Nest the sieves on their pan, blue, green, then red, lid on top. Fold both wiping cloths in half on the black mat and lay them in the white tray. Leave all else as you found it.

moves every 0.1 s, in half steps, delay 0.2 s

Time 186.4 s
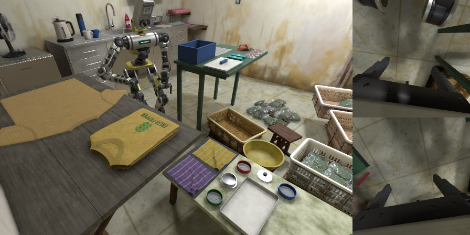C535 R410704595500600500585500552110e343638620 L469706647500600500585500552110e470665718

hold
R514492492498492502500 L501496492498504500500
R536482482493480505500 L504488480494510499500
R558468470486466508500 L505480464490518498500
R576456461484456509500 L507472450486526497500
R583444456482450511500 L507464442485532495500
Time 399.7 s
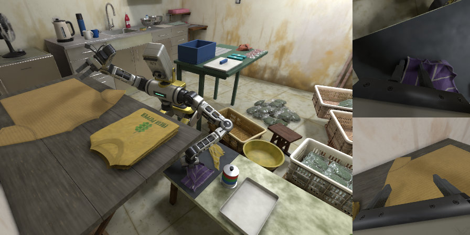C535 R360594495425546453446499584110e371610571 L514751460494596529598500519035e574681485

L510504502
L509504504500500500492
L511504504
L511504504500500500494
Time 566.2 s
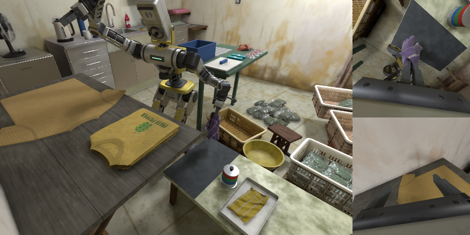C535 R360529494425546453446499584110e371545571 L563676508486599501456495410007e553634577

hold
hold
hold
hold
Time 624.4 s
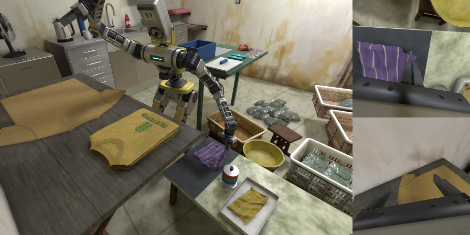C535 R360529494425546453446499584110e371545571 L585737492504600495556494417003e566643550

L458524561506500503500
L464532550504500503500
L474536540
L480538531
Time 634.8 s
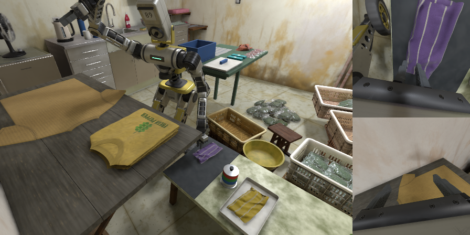C535 R360529494425546453446499584110e371545571 L537738498500600499559499419023e546650561

L601500515500492500494
L601502515500490500500
L597506514500490500500
L572514509500494500500
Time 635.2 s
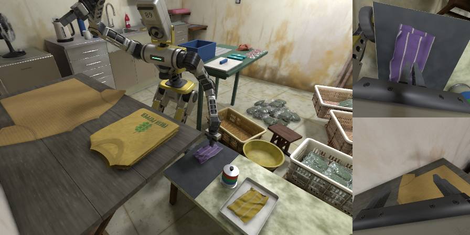C535 R360529494425546453446499584110e371545571 L562738501500600500565500424007e556644562

L544520506500496500500
L520518502
L506512501500500500503
L500506502500500500503
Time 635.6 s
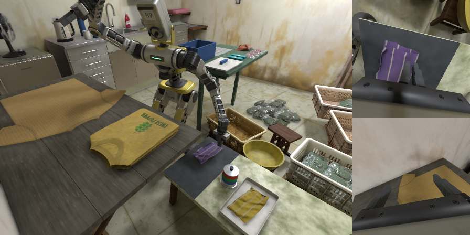C535 R360529494425546453446499584110e371545571 L576741503500600500569500427007e562642559

L500502500500500500503
L498500500500500500503
L498500500500500500503
L500500500500500500503
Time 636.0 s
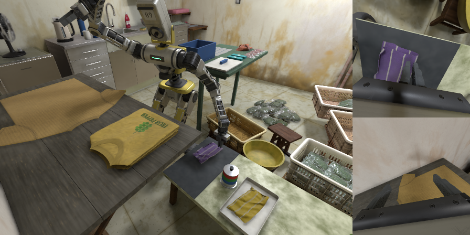C535 R360529495425546453446499584110e371545571 L576743503500600500569500427007e562642558

L500500500500500500497
L500500500
hold
hold
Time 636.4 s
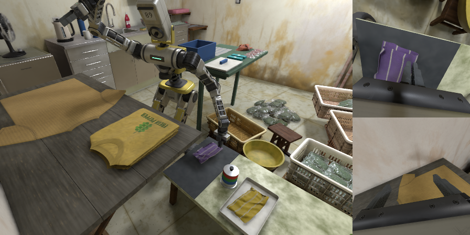C535 R360529494425546453446499584110e371545571 L576743503500600500569500427004e562642558

L480506510
L460512521500500500504e472510521
L450518527
L451520525
L464522520
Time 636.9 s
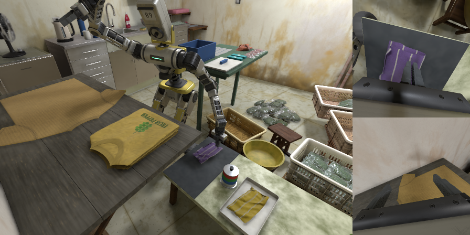C535 R360529494425546453446499584110e371545571 L571744506500600500569500427007e559643560

L482524511
L497522506
L507518505
L514510503
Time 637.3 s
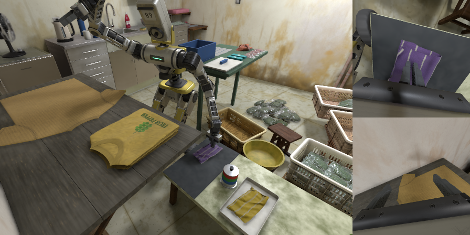C535 R360529494425546453446499584110e371545571 L564749510500600500569500427007e554645563

L518502503
L520496504
L520494504
L511484504
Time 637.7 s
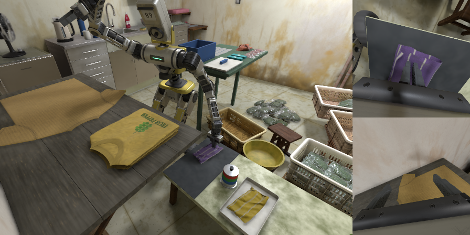C535 R360529494425546453446499584110e371545571 L567751511500600500569500427007e555646561

L506474503
L502480502
hold
hold
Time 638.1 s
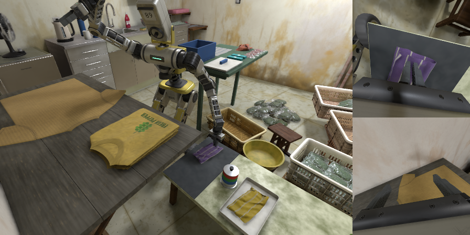C535 R360529495425546453446499584110e371545571 L569747511500600499569500427007e557643563

hold
L503510507
L503520515
L496516522
L489508524
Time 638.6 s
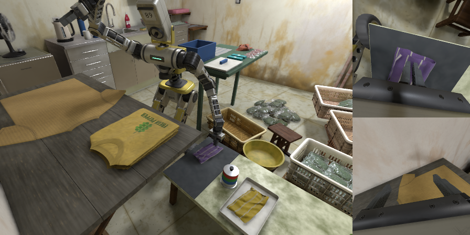C535 R360529494425546453446499584110e371545571 L570748512500600500569500427007e557643563

L487502528
L485500528
L483500527
L485498528
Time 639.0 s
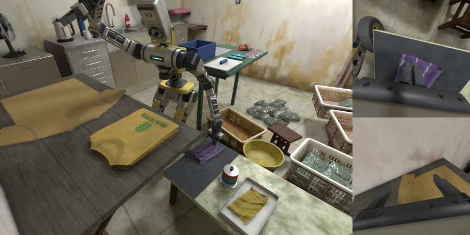C535 R360529494425546453446499584110e371545571 L568750517500600500569500427007e555643565

L485490528
L483480525
L482476523
L484476519e483486527
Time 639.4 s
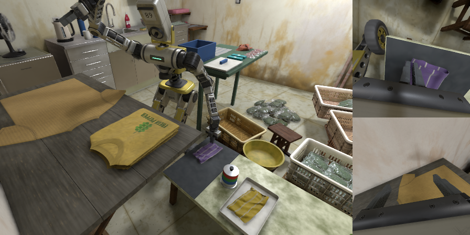C535 R360529494425546453446499584110e371545571 L565749523500600499569500427007e553640570

L492484513e487492518
Le495498505
hold
hold
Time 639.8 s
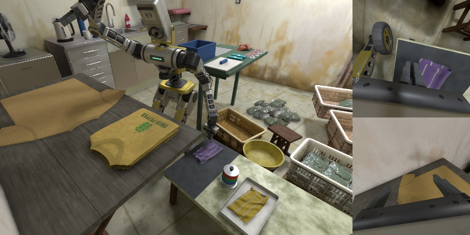C535 R360529495425546453446499584110e371545571 L561744527500600500569500427007e550637576

L492486486498508498503
L483472472497520493510
L473476458496540489500
L467488447492556486517
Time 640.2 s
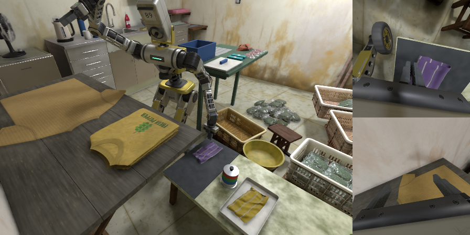C535 R360529494425546453446499584110e371545571 L561743526500600499567499426007e550637576

L464494441493564484500
L464496442493564484507
L464498441491564484500
L462498440493564484507e509518471
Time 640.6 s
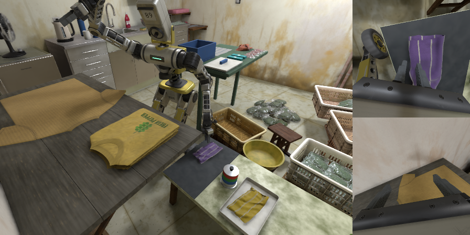C535 R360529494425546453446499584110e371545571 L554739516509599493534490407024e551638574

L462496440495562481500
L464496441498562477506
L464496442498560475500
L466498443499560473507
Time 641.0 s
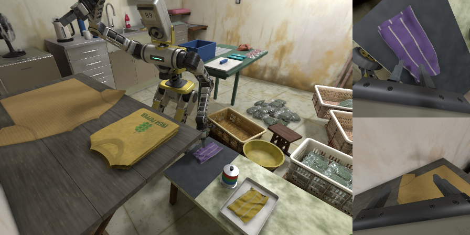C535 R360529494425546453446499584110e371545571 L546739503515597482485484402038e554642568

L464500442501560474500
L465502445500558476504
L475512459500548480500e497518459
L484520475501534484500
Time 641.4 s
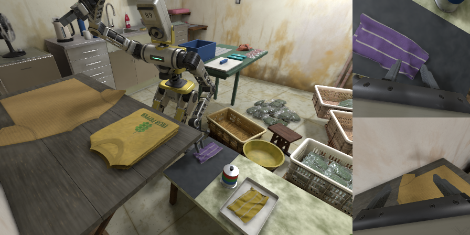C535 R360529494425546453446499584110e371545571 L537738488524593471436493423055e556647557

L492518486499518492500
L497514495500506498500
L498508502500502500500
hold
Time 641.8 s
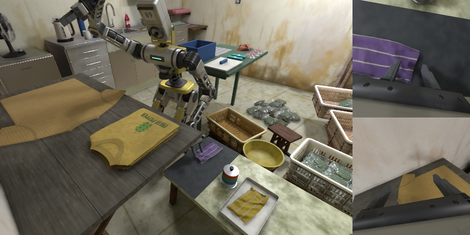C535 R360529494425546453446499584110e371545571 L534742483526590465420500439055e555650550

hold
hold
L500498500
R500502500
R500508500e500508500 Le504506503
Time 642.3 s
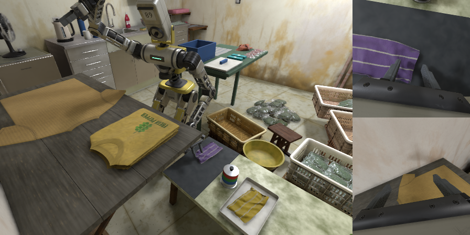C535 R360529494425546453446499584110e371545571 L534742483526590465420500440055e555651550

R500516500e500516500 Le507512505
R500520500e502522500 Le509516506
R500524500e502524500 Le511518508
R500528500e500530500 Le511520508
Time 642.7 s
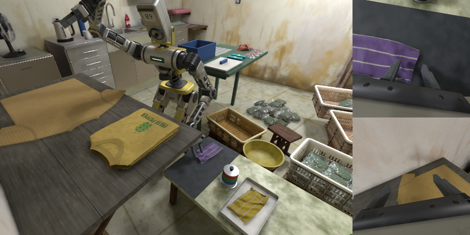C535 R360531494425546453446499584110e371547571 L534742483526590465420500440055e555652550

R500532500e500534500 L500498498e513524508
R500538500e500538500 Le515526509
R500540500e500540500 Le515528509
R500540500e500540500 Le513528506
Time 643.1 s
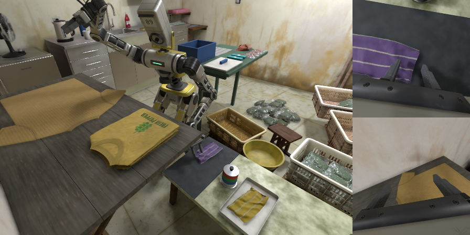C535 R360538495425546453446499584110e371553571 L534742483526590465420500440055e558656552

R500542500e500540500 Le513528506
R500542500e500542500 Le513530506
R500542500e500542500 Le511530506
R500538500e500540500 Le511530506
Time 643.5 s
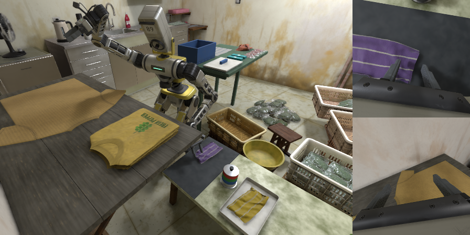C535 R360547494425546453446499584110e371562571 L534742483526590465420500440055e561662554

R500536500e500538500 Le509530504
R500534500e500534500 Le509528504
R500528500e500530500 L500502500e508524503
R500524500e500524500 Le506520501
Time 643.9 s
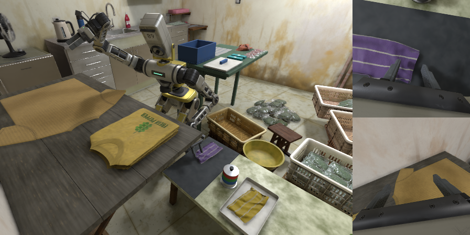C535 R360556495425546453446499584110e371571571 L534742483526590465420500440055e563669555

R500520500e500520500 Le504516501
R500514500e500514500
R500508500
hold
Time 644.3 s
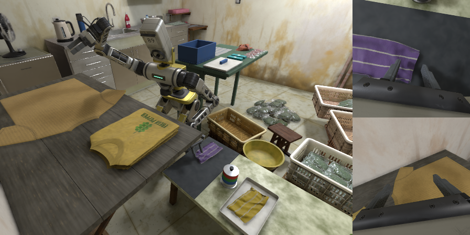C535 R360560494425546453446499584110e371576571 L534742483526590465420500440055e565673555

hold
hold
L499516504500500500495
L501532508500500500493
L503534507
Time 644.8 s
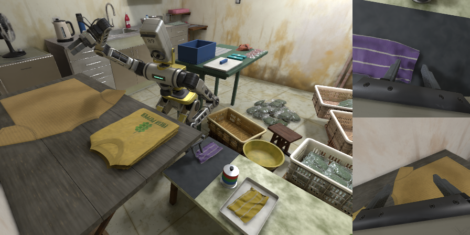C535 R360561494425546453446499584110e371577571 L534742483526590465420500440055e565674556

L501528504
L500524502
L500520502
hold
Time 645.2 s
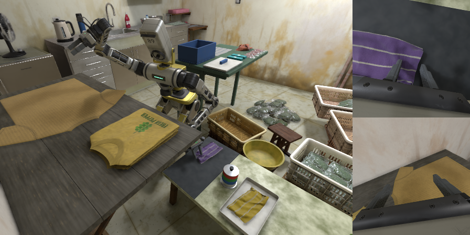C535 R360561494425546453446499584110e371577571 L535748485526590465420500440048e564674556

L502508502500500500491
L504508503
L505508505502500502490
L509508508
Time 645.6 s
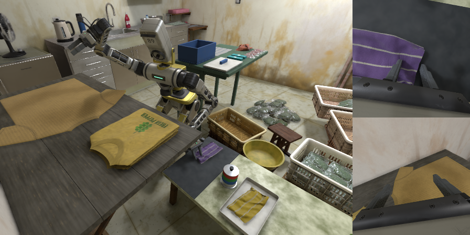C535 R360561495425546453446499584110e371577571 L535750485527590465420501440040e563675556

L509508508500500502490
L512508510
L511508508502500502492
L512508510
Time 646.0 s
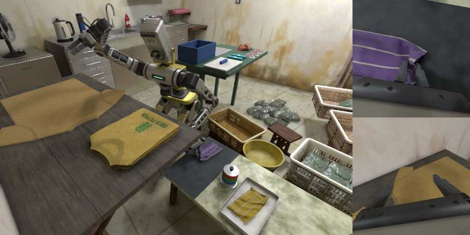C535 R360562495425546453446499584110e371577571 L536750486527590465420501440020e564674556

L512508510502498498494
L514508511502498498494
L513508508500500498495
hold
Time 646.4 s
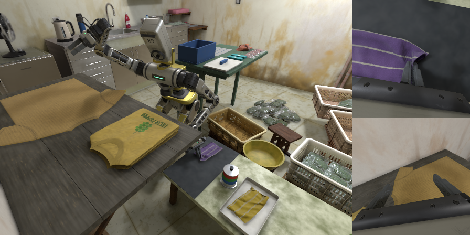C535 R360562495425546453446499584110e371577571 L537750487526590465420499440004e565672557

L509508506
hold
hold
L511500506
L511490504505498497500
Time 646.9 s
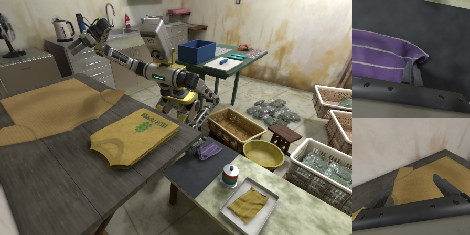C535 R360561495425546453446499584110e371577571 L538750487525590464420499440002e566672558

L509472498
L505454493502500498500
L506438489e514486499
L506434487503500496500e513490496
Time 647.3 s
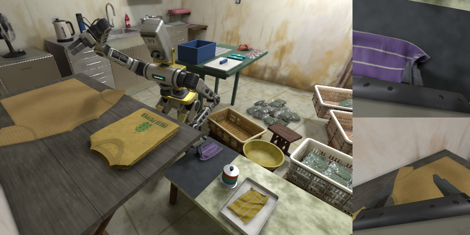C535 R360561494425546453446499584110e371577571 L539747488527590466420501439002e567670558

L504458491
L501486496
hold
hold
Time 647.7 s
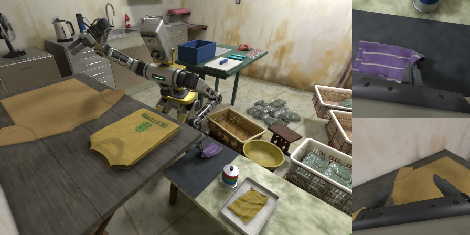C535 R360561494425546453446499584110e371577571 L541736485528590467420503440002e570668557

hold
L500500500
L507500505
L519500518
L526500527
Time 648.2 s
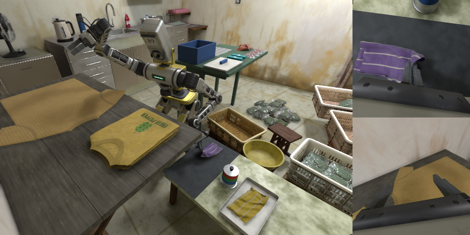C535 R360561494425546453446499584110e371577571 L540735485529590467420503440002e570668557

L525500529
L520502522
hold
hold
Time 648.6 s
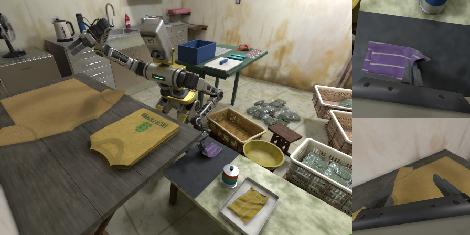C535 R360561494425546453446499584110e371577571 L545735490528590467420503440002e573662561

hold
L500498500505500493500
L500496500511502484500
L498496498517502477500
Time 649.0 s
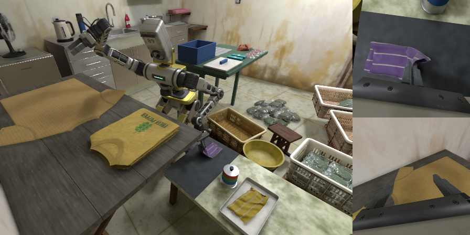C535 R360561495425546453446499584110e371577571 L546735491529590467420504440002e573661562

L501494496521500473500
L501492496524500470500
L500492498524500470500e470550452
L500492498522500469500
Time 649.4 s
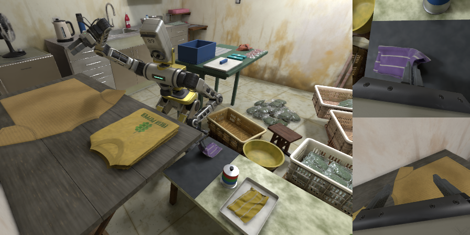C535 R360561494425546453446499584110e371577571 L546734491544587479422526442002e571669555

L498492498522500471500
L499494496518502477500
L500496498513500484500
L500496500506500491500
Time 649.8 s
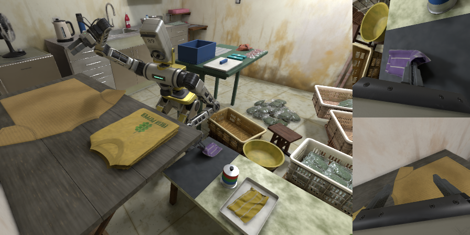C535 R360561494425546453446499584110e371577571 L546733490561579491430548448002e565678544

hold
hold
hold
L506488501497500504500
L511476504494500509500
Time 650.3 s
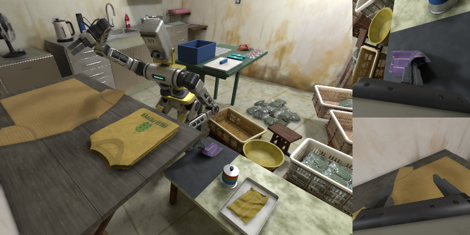C535 R360561494425546453446499584110e371577571 L546732490567574495433556451002e563681540

L515468505492500511500
L516466503492500511500
L514468503492500511500
L512474502492500509500
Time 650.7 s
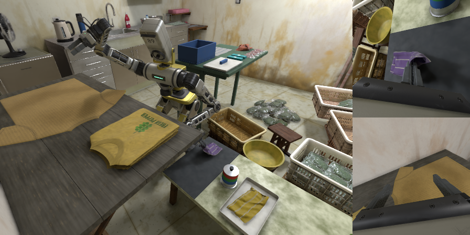C535 R360561494425546453446499584110e371577571 L548728491563578492430551449002e567677544

L508484501
hold
L500500500500500500500
hold
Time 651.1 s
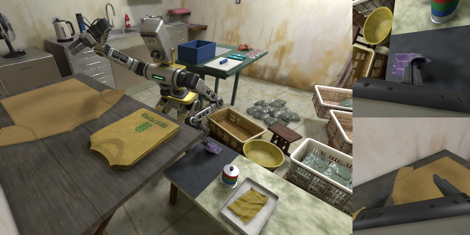C535 R360561495425546453446499584110e371577571 L551722491558581488427544447002e571672548

hold
L497490493497500504500
L495474481494500509500
L495454462490500512500e501502494
L491438448487500518500
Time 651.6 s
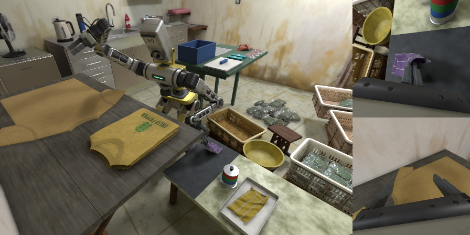C535 R360561494425546453446499584110e371577571 L550720490556582487427542446002e571672548

L487434437484500519500
L485440426484502519500
L484448420487500518500
L481454415487500518500
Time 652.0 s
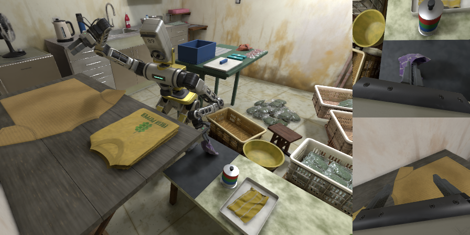C535 R360561495425546453446499584110e371577571 L548708478545587478422526443002e571673544

L479462413487500516500e479524429
L479470413489500514500e477520429
L483476426492500513500e481512439
L488482445492500509500e488506457
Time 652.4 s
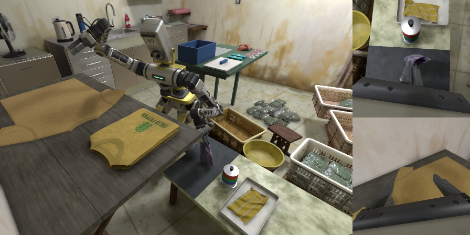C535 R360561494425546453446499584110e371577571 L544699462535589471420512442002e568678529

L492490468495500505500
L496496487
hold
hold
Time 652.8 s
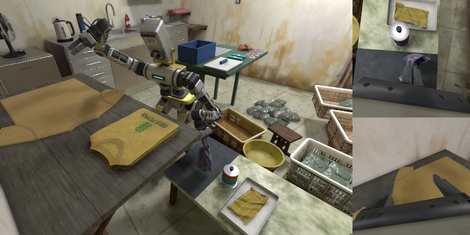C535 R360562494425546453446499584110e371577571 L541695449529590466419504441002e565680518

L500500500500500502500
hold
hold
hold
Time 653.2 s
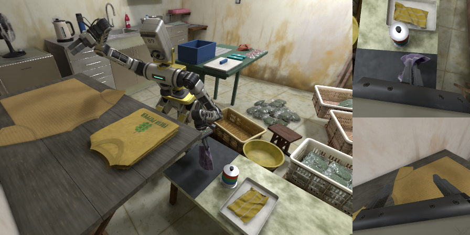C535 R360561494425546453446499584110e371577571 L541695449528590466419503441002e564680518

hold
hold
hold
hold
